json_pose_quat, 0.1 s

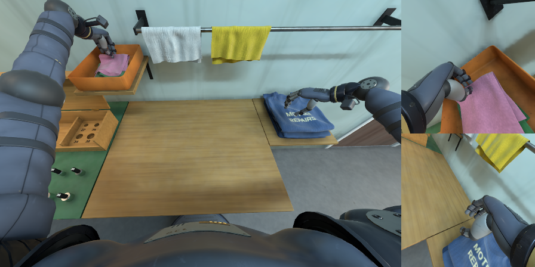R 544 -441 1023, 11 17 -98, 74 64 20, 37, tips 15 21 124, 21 72 125, 4 73 125, -13 73 122, -28 76 109. L 814 380 1155, 17 0 -99, -99 1 -17, 1, tips 14 -41 123, 21 -58 125, 4 -57 124, -13 -55 122, -28 -55 109. Base. Head -3 54. Camera 123 -3 1454, 58 -3 -81, -5 -100 0
{"right": {"position": [0.544, -0.441, 1.023], "rotation": [0.017, 0.409, 0.907, 0.101], "gripper": 0.037, "thumb": [0.015, 0.021, 0.124], "index": [0.021, 0.072, 0.125], "middle": [0.004, 0.073, 0.125], "ring": [-0.013, 0.073, 0.122], "little": [-0.028, 0.076, 0.109]}, "left": {"position": [0.814, 0.380, 1.155], "rotation": [0.060, -0.701, 0.708, -0.058], "gripper": 0.001, "thumb": [0.014, -0.041, 0.123], "index": [0.021, -0.058, 0.125], "middle": [0.004, -0.057, 0.124], "ring": [-0.013, -0.055, 0.122], "little": [-0.028, -0.055, 0.109]}, "base": [0.000, 0.000, 0.000], "head": [-0.049, 0.951]}

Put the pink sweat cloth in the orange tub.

{"right": {"position": [0.544, -0.442, 1.023], "thumb": [0.015, 0.020, 0.124], "middle": [0.004, 0.074, 0.125], "ring": [-0.013, 0.074, 0.122]}, "left": {"position": [0.816, 0.379, 1.148], "rotation": [0.062, -0.701, 0.708, -0.062], "gripper": 0.000, "thumb": [0.017, -0.052, 0.119], "index": [0.021, -0.049, 0.122], "middle": [0.004, -0.054, 0.123], "ring": [-0.013, -0.053, 0.122]}, "head": [-0.048, 0.951]}
